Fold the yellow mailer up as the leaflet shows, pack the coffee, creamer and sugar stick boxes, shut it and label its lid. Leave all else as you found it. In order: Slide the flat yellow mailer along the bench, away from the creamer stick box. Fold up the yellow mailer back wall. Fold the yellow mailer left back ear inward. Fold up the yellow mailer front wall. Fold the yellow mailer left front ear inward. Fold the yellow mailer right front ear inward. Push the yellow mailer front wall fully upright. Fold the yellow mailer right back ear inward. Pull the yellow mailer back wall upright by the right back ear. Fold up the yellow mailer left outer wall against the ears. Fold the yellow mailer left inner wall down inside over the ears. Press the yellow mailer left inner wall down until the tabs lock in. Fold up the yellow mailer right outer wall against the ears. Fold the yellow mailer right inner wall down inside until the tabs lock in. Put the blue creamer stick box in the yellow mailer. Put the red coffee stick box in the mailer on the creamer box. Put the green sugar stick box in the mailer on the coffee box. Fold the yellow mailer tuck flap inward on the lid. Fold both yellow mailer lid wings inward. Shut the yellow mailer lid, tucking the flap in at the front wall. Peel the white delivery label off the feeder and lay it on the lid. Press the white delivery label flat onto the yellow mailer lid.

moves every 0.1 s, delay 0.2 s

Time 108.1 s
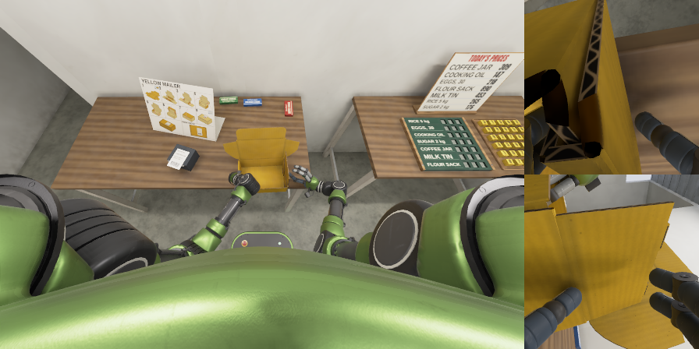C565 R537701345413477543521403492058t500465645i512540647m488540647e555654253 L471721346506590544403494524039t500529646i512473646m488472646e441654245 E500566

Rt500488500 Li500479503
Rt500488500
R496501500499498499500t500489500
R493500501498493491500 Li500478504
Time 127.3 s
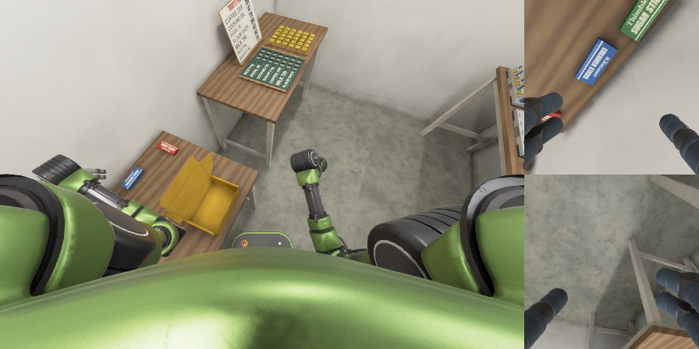C565 R552686343499594534400500499077t500452646i512546647m488546646e556654242 L322664322479592535402482489084t500551646i512450647m488450646e419650264 E500566

L498562498493511484500
L496557514496512493500
L493548528500513502500
L495531526501509505500
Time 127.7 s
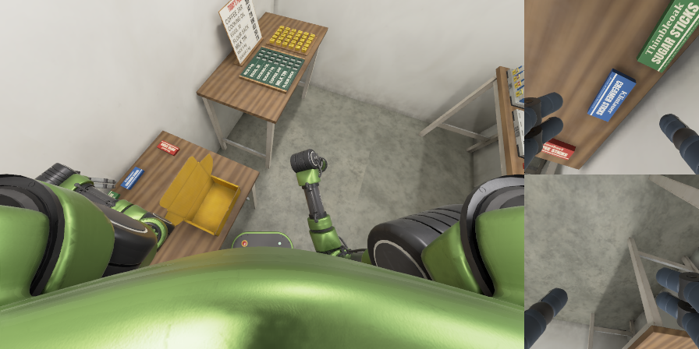C565 R553686343499594534400500499077t500452646i512546647m488546646e556654242 L319686320503597525400502502084t500551646i512450647m488450646e411646266 E500566

L498514515501505504500
hold
hold
hold
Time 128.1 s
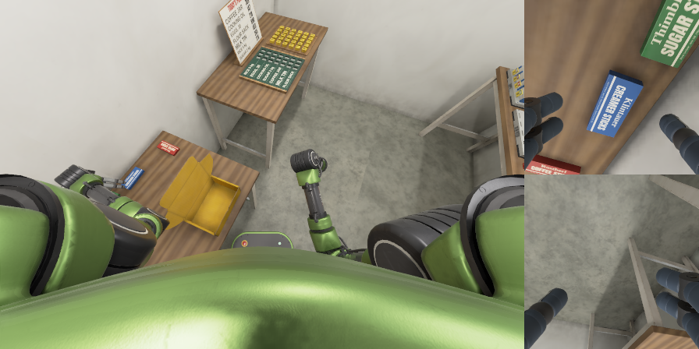C566 R553686343499594534400500499077t500452646i512546647m488546646e557654242 L317699328504597524401501514084t500551646i512450647m488450646e408644269 E500566

hold
hold
hold
L501498501
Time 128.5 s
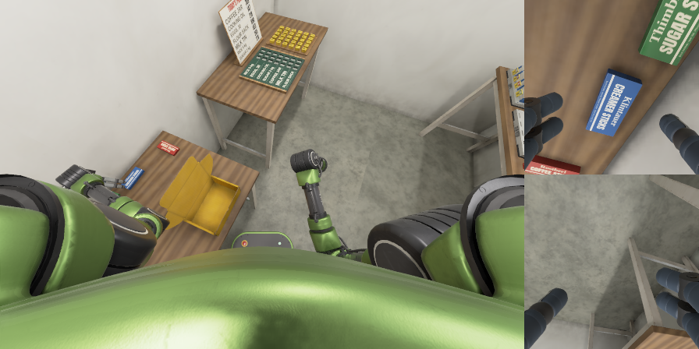C565 R553686343499594534400500499077t500452646i512546647m488546646e556654242 L317699328504597524401500514084t500551646i512450647m488450646e407644270 E500566

hold
hold
hold
L502513510502501500500t500498500i500502500m500502500
L503527520503501500500t500497500m500503500
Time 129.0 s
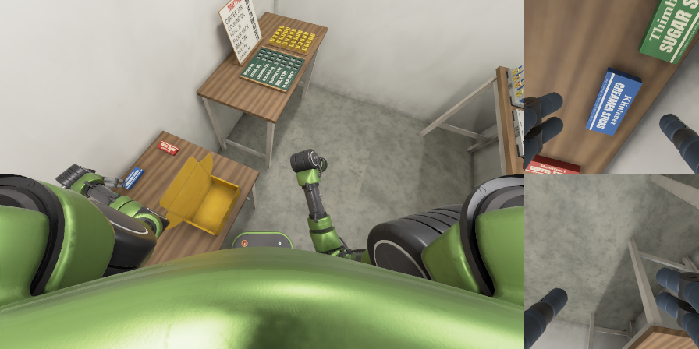C565 R553686343499594534400500499077t500452646i512546647m488546646e556654242 L317699329504597524401500514084t500551646i512450647m488450646e407644270 E500566

L503538528503501500500t500498500m500502500
L503540529503501500500t500497500i500502500m500503500
L503536523t500500499i500501500m500500501
L503531516501501501500m500499500
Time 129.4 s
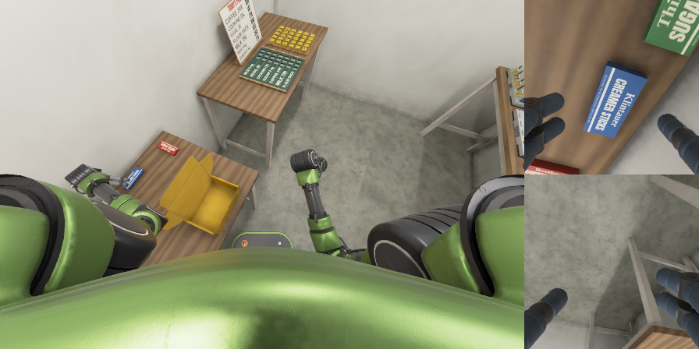C565 R553686343499594534400500499077t500452646i512546647m488546646e556654242 L317706335504596527401500515080t500549646i512451647m488452646e406643272 E500566

L501526510499501501500t500501500m500499500
L500523507498501501500
L500515505
hold
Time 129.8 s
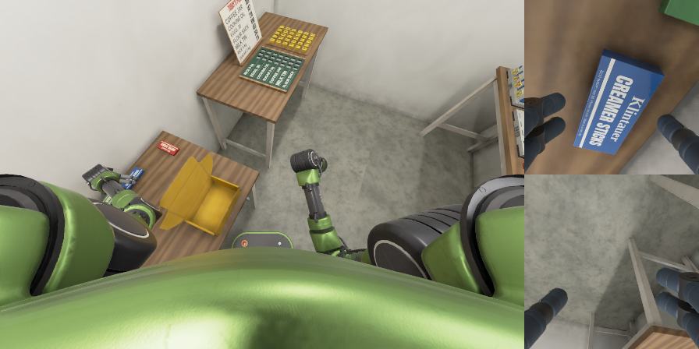C566 R553686342499594534400500499077t500452646i512546647m488546646e556654242 L318718341504596528401500516079t500549645i512452647m488452647e402639277 E500566

hold
Lt500496500i500504500m500504500
Lt500495500m500505500
Lt500495500i500505500m500505500
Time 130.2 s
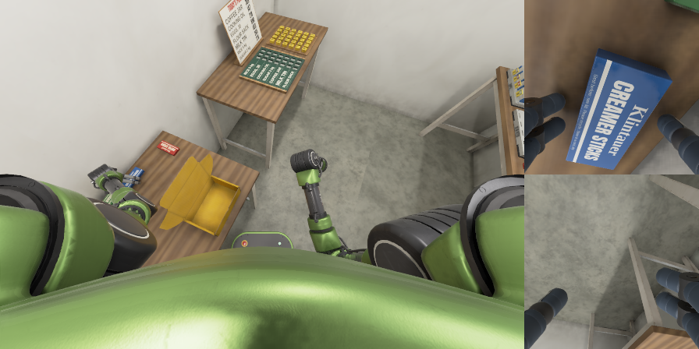C565 R553686342499594534400500499077t500452646i512546647m488546646e556654242 L317723343504596526401500517080t500549646i512452647m488452647e399637280 E500566

Lt500495500i500505500m500505500
Lt500495500i500505500m500505500
Lt500495500i500505500m500505500
Lt500495500i500505500m500505500
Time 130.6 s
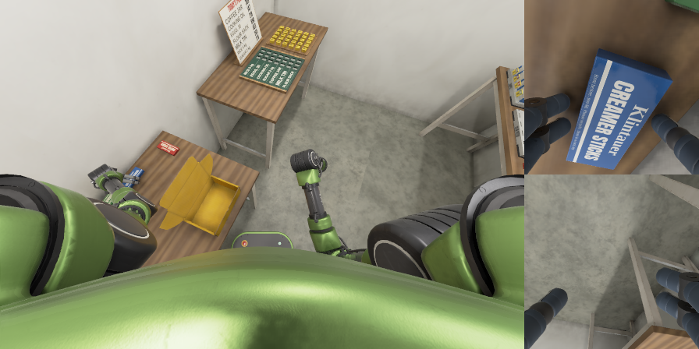C565 R553686343499594534400500499077t500452646i512546647m488546646e556654242 L317722343504596526401500516068t500543646i512457647m488458647e399637280 E500566

Lt500495500i500505500m500505500
Lt500495500i500505500m500505500
Lt500495500i500505500m500501500
Lt500501500i500505500
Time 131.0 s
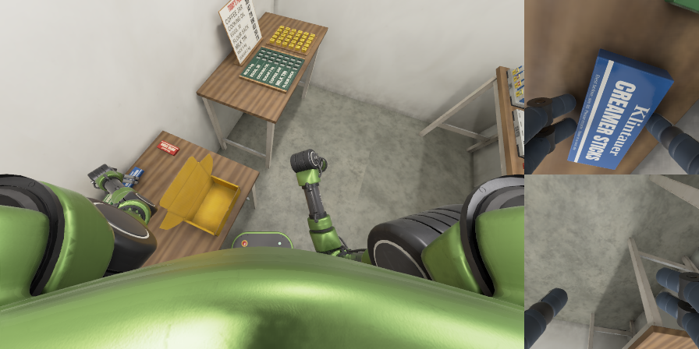C565 R553686343499594534400500499077t500452646i512546647m488546646e556654242 L317722343504596526401500516058t500538646i512462647m488463647e399637280 E500566

Lt500501500i500505500
Li500505500m500501500
Li500505500
Li500505500
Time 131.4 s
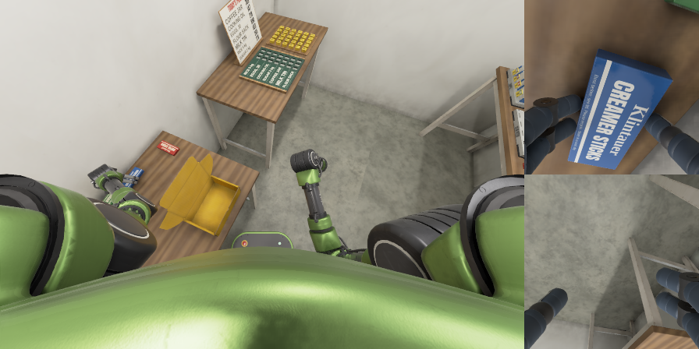C565 R553686343499594534400500499077t500452646i512546647m488546646e556654242 L317722343504596526401500516056t500537646i512466647m488462647e399637280 E500566

Lt500499500i500501500
Lt500495499i500503499m500503499
Lt500491499i500505499m500506499
L500497499t500490498i500506498m500507499
L501485499501500500500i500507499
L501470497502500500500t500491498i500508498m500508499
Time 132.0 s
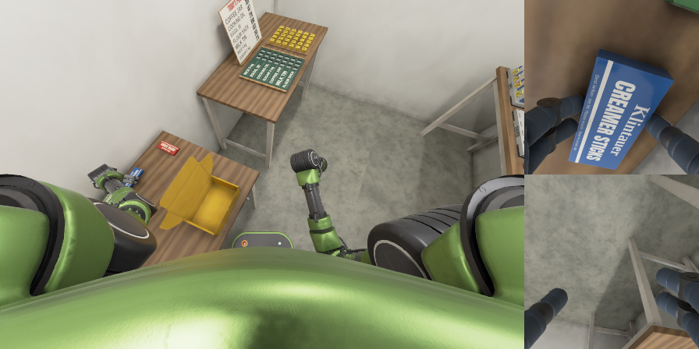C565 R553686343499594534400500499077t500452646i512546647m488546646e556654242 L317723343504596526401500516053t500536645i512469647m488464646e399637280 E500566

L500456490503500499500
L499449482504500499500t500492499
L498445476505499500500
L498444474506497500500
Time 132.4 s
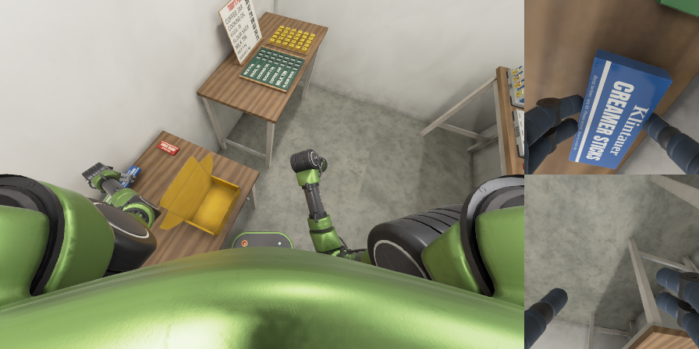C566 R553686342500594534400500499077t500452646i512546647m488546646e557654242 L317715342504596528401500516051t500535645i512469646m488464646e402640277 E500566

L500442477508492502500
L502440482510487504500
L504438486512483506500
L505437488513482506500
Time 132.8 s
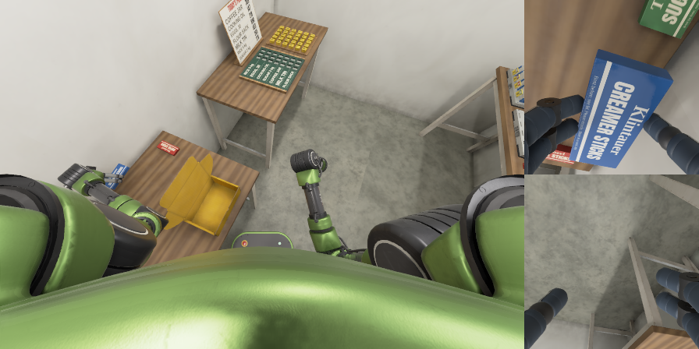C565 R553686343499594534400500499077t500452646i512546647m488546646e556654242 L316696334502594535401498512051t500535645i512469646m488464646e407644270 E500566

L505438488513482506500
L505438488513482506500
L505438488513482506500
L505438489513481506500
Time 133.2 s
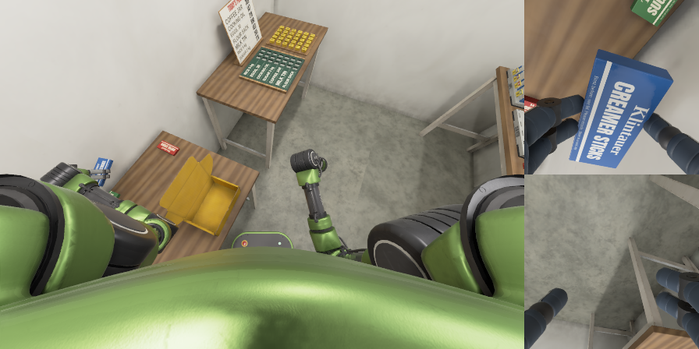C565 R553686343499594534400500499077t500452646i512546647m488546646e556654242 L317675330487588547401491491051t500535645i512469646m488464646e415648265 E500566

L505438489512481506500
L505442489512483506500
L504459492508488504500
L502478496
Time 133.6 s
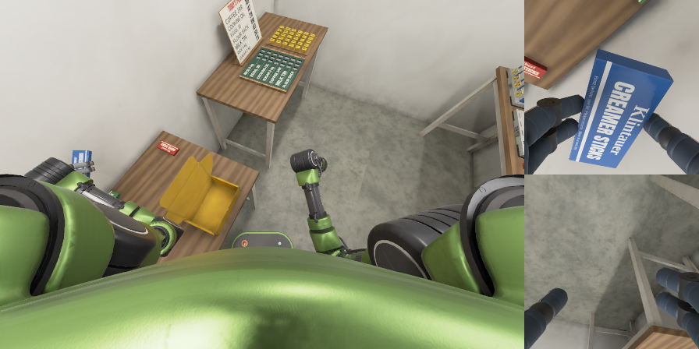C565 R553686343500594534400500499077t500452646i512546647m488546646e556654242 L318653327470578555406487467051t500535645i512469646m488464646e419650263 E500566

hold
hold
L501499499
hold
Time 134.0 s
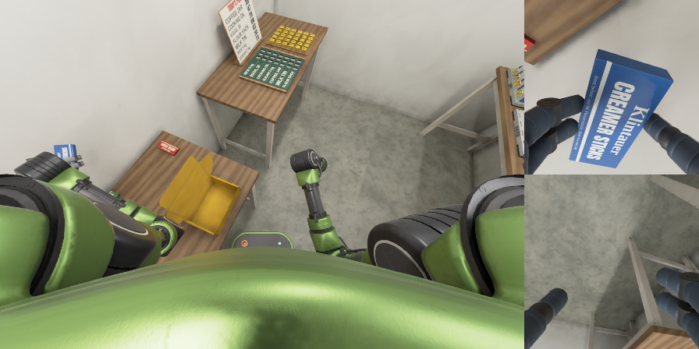C565 R552686343499594534400500499077t500452646i512546647m488546646e556654242 L318643325461573556411486457051t500535645i512469646m488464646e419650264 E500566

hold
hold
L502499498
hold
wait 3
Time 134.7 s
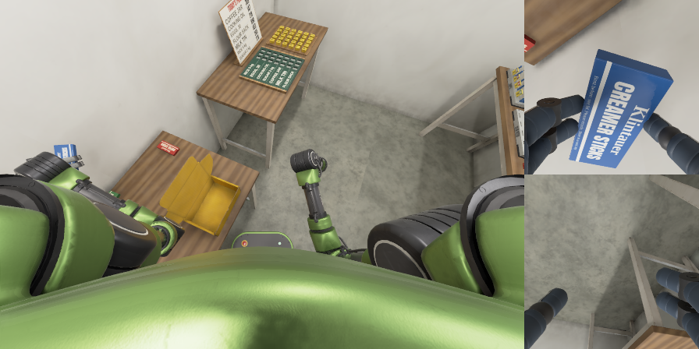C565 R553686343499594534400500499077t500452646i512546647m488546646e556654242 L318643325461573556411486457051t500535645i512469646m488464646e419650264 E500566

B500498504
B499495511
B498491521
B497487530
B496484538
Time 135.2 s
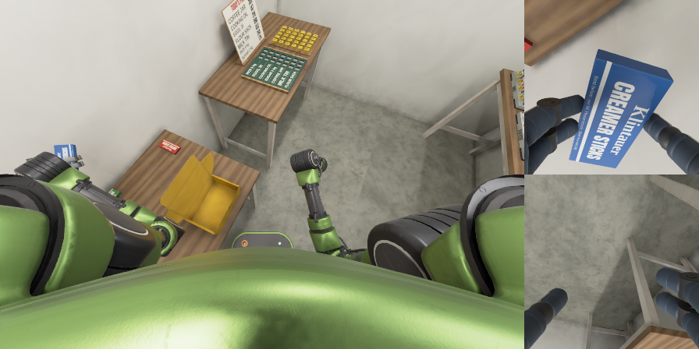C566 R553686342500594534400500499077t500452646i512546647m488546646e557654242 L319643325461573556411486457051t500535645i512469646m488464646e420650264 E500566

B496481546
B496477553
B495474560
B495472565
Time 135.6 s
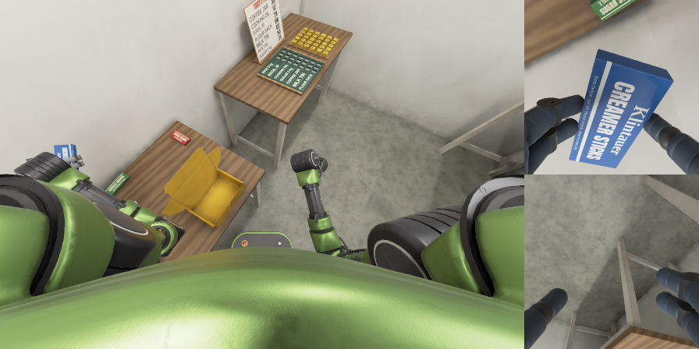C565 R553686343499594534400500499077t500452646i512546647m488546646e556654241 L319643325461573556411486457051t500535645i512469646m488464646e419650266 E500566

B495470570
B495468575
B494467579
B494466581
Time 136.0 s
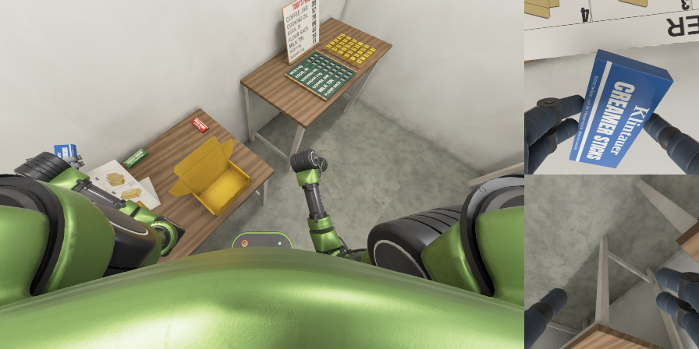C565 R553686343500594534400500499077t500452646i512546647m488546646e555654241 L319643325461573556411486457051t500535645i512469646m488464646e419650266 E500566

B494465582
B494464582
B494465582
B494466580
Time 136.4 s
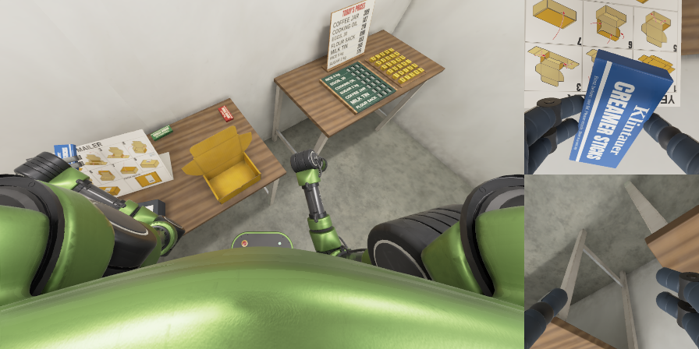C565 R553686343500594534400500499077t500452646i512546647m488546646e555654241 L319643325462573556411486457051t500535645i512469646m488464646e419650267 E500566

B495467578
B495468575
B495470571
B494472565
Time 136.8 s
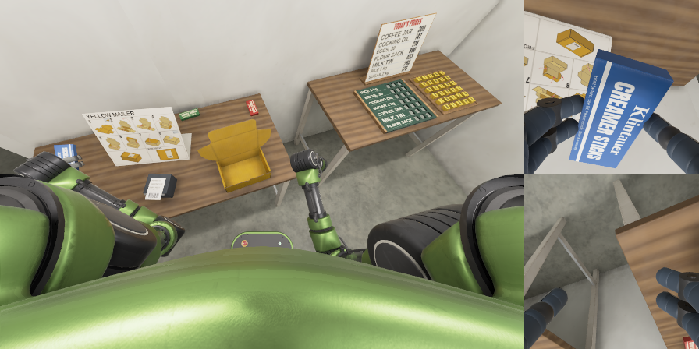C565 R552686343499594534400500499077t500452646i512546647m488546646e555654242 L318643325462573556411486457051t500535645i512469646m488464646e418650267 E500566

B495474559
B496477553
B496481546
B496484539
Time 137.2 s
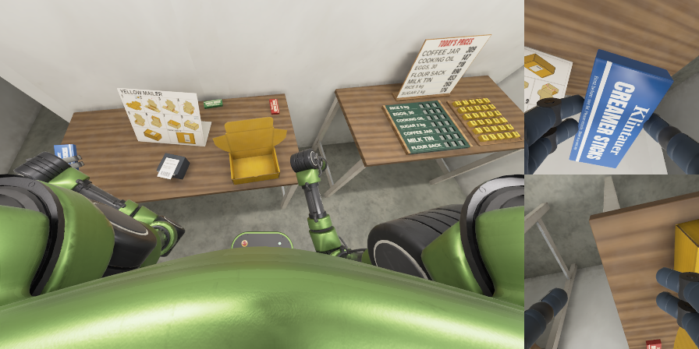C565 R552686343499594534400500499077t500452646i512546647m488546646e555654242 L318643325461573556411486457051t500535645i512469646m488464646e418650266 E500566

B497487530
B498491521
B499495512
hold
